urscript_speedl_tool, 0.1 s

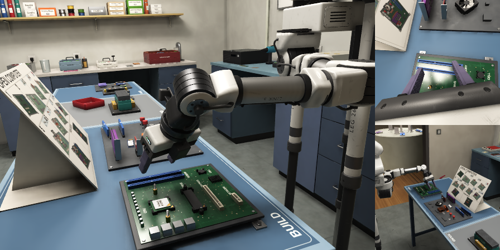R -79 270 592, -38 79 48, 78 0 62, 66. Base. Camera 335, -1 30 95, 100 5 0

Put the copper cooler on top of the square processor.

speedl(in_tool([0.172, 0.181, 0.129, 0.64, 0.01, -0.80]), a=5)
rq_move(102)
set_base([0.000, 0.000, 0.00])
